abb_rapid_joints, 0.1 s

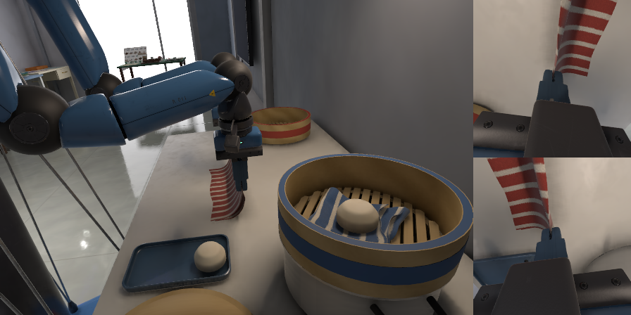R joints -28 20 77 0 -98 -67, 500 12 80, -1 0 -100, 100 9 -1, 2. L joints 3 7 95 0 -103 -87, 480 232 81, 0 0 -100, -100 -9 0, 2. Torso joints 713. Base. Camera 512 -518 390, -3 91 -42, 100 -1 -9
T_ROB_R: MoveAbsJ [-28.3,20.2,77.3,0.2,-98.0,-66.9], vmax, fine, tool0;
T_ROB_R: g_MoveTo 2.0;
T_ROB_L: MoveAbsJ [2.5,7.3,95.1,0.3,-102.7,-87.4], vmax, fine, tool0;
T_ROB_L: g_MoveTo 1.9;
Set_torso [712.8];
Set_base [0.0,0.0,0.0];

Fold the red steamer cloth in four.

T_ROB_R: MoveAbsJ [-27.5,23.5,67.0,0.0,-90.5,-67.7], vmax, fine, tool0;
T_ROB_R: g_MoveTo 1.3;
T_ROB_L: MoveAbsJ [2.6,10.0,86.4,0.2,-96.2,-87.6], vmax, fine, tool0;
T_ROB_L: g_MoveTo 0.0;
Set_base [0.1,0.0,0.0];
